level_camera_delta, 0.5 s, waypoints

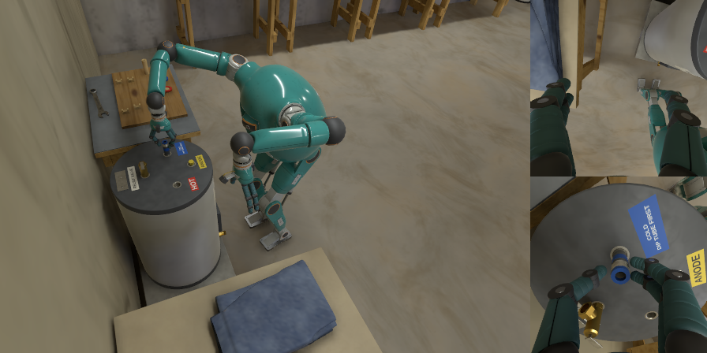R -427 1135 1268, 0 100 -1, 100 0 -3, 32, tips 0 -25 146, 12 24 146, -12 24 147. L -46 971 830, 0 100 0, -52 0 85, 126, tips 0 75 145, 12 -74 147, -12 -74 147. Base. Camera 2001, 2 73 69, 100 -3 0

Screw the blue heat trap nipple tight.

R501501498500366501483t500512500i500489500m500488500 L500501500500500500500 B500500500
